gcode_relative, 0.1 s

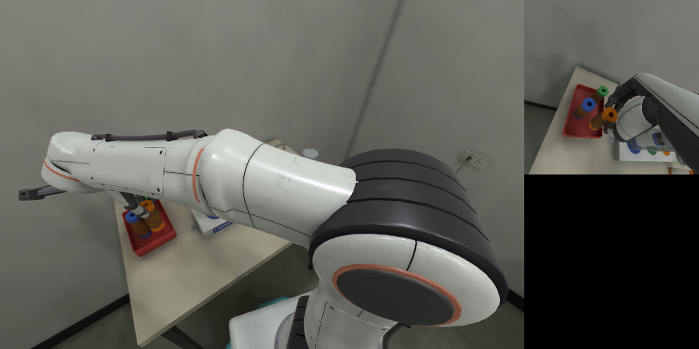R 466 359 157, -1 0 -100, 100 3 -1, 29, tips 20 43 176, 34 94 178, 8 93 178, -15 61 80, -31 59 72. Camera 21 134 609, 72 -21 -67, -28 -96 0

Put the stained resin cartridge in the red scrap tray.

G91 G1 X0.0 Y0.0 Z0.0 A0.0 B0.0 C0.0 S14.8
M100 (thumb) 0.9 0.1 -0.1
M100 (index) -0.1 -1.3 -1.0
